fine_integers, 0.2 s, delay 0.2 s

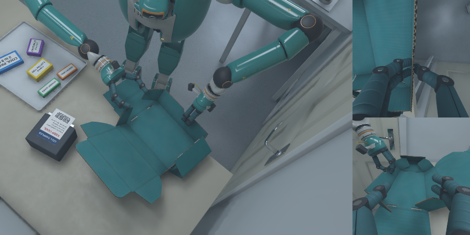R 477 84 967, 35 92 -20, 94 -34 8, 80, tips 0 -49 145, 12 48 147, -12 48 147. L 448 292 898, 38 -21 -90, -79 43 -43, 0, tips 0 9 144, 12 -5 146, -12 -5 146. Base. Camera 992 248 1963, -45 0 -89, -34 93 17
47678,8357,96693,-16108,-12161,-13924,7961,0,-4881,14540,1152,4799,14661,-1151,4782,14673,44792,29236,89833,-14640,24596,-5635,0,0,938,14435,1152,-508,14564,-1151,-454,14609,0,0,0

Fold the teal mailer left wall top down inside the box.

48770,4685,96463,-15806,-12400,-13882,7996,0,-4819,14540,1151,4834,14660,-1151,4817,14672,41698,25411,89830,-16015,23447,-5373,0,0,-1021,13329,1151,995,13831,-1151,1176,13808,3,5,0
